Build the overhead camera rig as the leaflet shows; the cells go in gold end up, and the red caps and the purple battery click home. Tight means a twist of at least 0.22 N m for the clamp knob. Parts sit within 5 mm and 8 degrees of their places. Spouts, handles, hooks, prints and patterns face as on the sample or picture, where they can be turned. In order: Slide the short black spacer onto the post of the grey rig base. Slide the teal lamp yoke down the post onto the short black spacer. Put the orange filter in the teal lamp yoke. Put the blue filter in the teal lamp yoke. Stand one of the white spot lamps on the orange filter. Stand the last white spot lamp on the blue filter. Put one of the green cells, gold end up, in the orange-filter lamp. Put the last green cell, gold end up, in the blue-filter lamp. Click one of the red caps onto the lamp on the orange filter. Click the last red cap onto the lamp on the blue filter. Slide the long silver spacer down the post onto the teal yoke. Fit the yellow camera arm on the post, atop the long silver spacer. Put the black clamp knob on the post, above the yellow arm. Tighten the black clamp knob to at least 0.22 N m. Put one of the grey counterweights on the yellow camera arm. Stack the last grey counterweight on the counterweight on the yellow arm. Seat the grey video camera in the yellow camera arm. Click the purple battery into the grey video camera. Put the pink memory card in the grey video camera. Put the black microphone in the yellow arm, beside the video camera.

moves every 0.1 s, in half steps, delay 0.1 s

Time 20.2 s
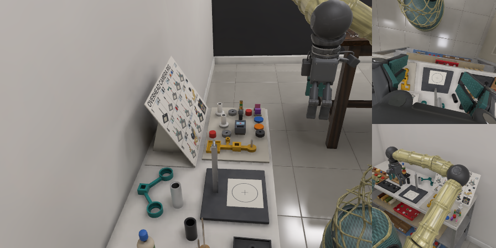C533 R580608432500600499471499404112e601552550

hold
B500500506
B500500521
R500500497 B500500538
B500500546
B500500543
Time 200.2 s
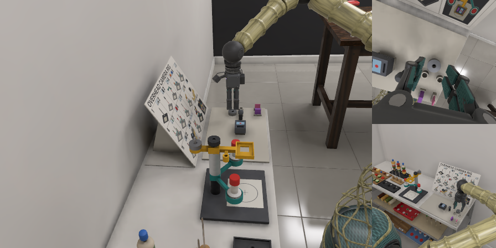C533 R539668546499600499512501599052e627573620

hold
hold
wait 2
R500508500e496510502
R500520500e493512500
R500534500e490514497
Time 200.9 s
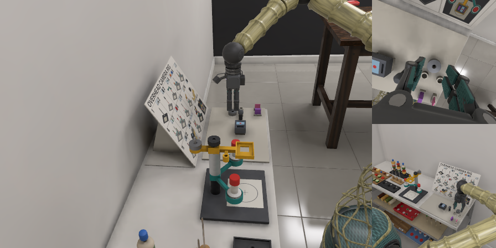C533 R539669546499600499512501599052e626575621

R500536497e490518500
R500528497
R500516500
R500506500
hold
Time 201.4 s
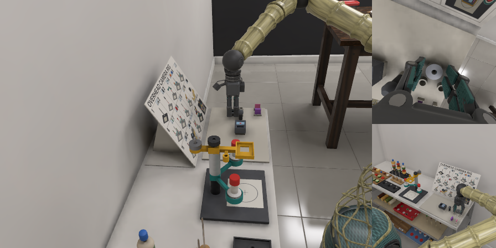C533 R539676546499600499512501599052e624578621

R501500498503500500478
hold
R500500500500500500500
R500500500
hold
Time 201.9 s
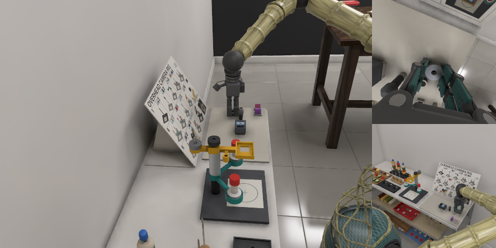C533 R539676546499600500512500599036e624577620

R500500500500500500492
hold
hold
R501486498
R500468497
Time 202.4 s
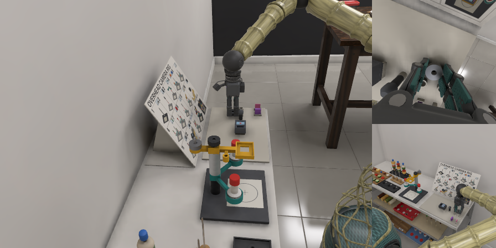C533 R539676546499600499512501599036e624577620

R497438488
R492418474500498500500
R482414451500496500500
R475424431501494498500
R470440417501492498500
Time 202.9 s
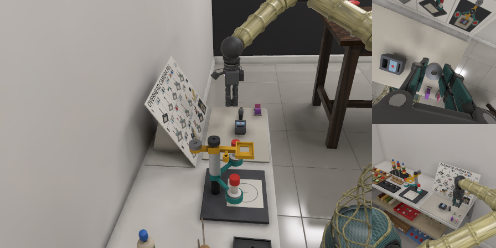C533 R535657537500600500509500600036e622568614

R467452407500492500500
R467458405499492502500
R467458405499490502500
R467458405499490502500e454488435
R467458405500492500500
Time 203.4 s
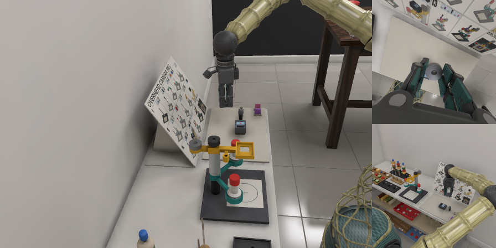C533 R526645512500600499501501600036e609562596

R467460405500492500500
R467458405499490502500
R467458405500490503500
R467458405499492502500
R467460405499492502500
